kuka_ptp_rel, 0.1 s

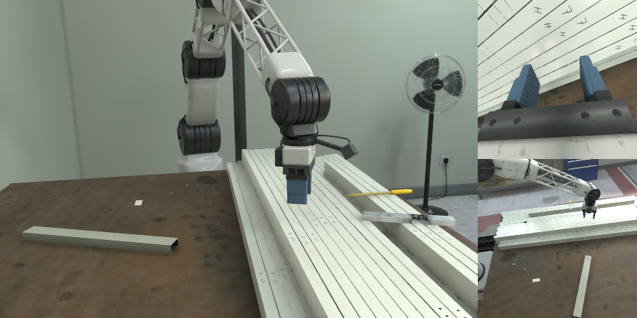R joints -10 26 17 80 0 58 -57, 970 170 133, 0 0 -100, 92 -38 0, 56. Camera 1823 -54 411, -97 12 -23, 13 99 -3

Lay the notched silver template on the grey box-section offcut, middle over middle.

PTP_REL {A1 -1.22, A2 1.10, A3 -0.43, A4 -1.50, A5 0.00, A6 0.81, A7 1.22}
